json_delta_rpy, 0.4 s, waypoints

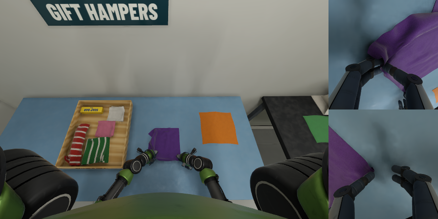R 243 -129 29, 1 4 -100, -60 -80 -3, 36, tips 0 -27 145, 12 26 147, -12 26 147. L 273 69 30, 13 -22 -97, 75 -62 24, 0, tips 0 6 142, 12 -7 144, -12 -8 144. Base. Head 0 60. Camera 97 0 990, 50 0 -87, 0 -100 0

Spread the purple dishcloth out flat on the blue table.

{"right": {"position": {"x": -1.7, "y": -1.9, "z": 41.2}, "rotation": {"roll": 0.0, "pitch": 0.1, "yaw": 0.0}, "thumb": {"thumb_x": 0.0, "thumb_y": -0.1, "thumb_z": 0.0}, "index": {"index_x": 0.0, "index_y": 0.2, "index_z": 0.0}, "middle": {"middle_x": 0.0, "middle_y": 0.2, "middle_z": 0.0}}, "left": {"position": {"x": -0.1, "y": 0.0, "z": 0.1}, "thumb": {"thumb_x": 0.0, "thumb_y": -4.8, "thumb_z": -2.1}, "index": {"index_x": 0.0, "index_y": 4.7, "index_z": -2.0}, "middle": {"middle_x": 0.0, "middle_y": 4.7, "middle_z": -2.0}}, "base": {"forward": -0.1, "left": -0.1, "turn_left": 0.0}, "head": {"pan": -0.1, "tilt": 0.0}}
